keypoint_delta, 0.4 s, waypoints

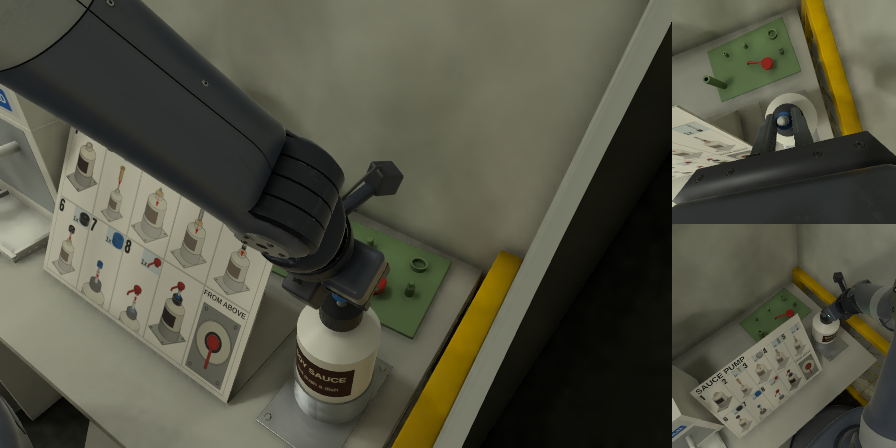R 35 390 340, 26 87 42, 84 1 -54, 23. Base. Camera 613, 4 66 75, 100 -7 0

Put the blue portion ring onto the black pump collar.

R500511500504500496497500501 B500500500
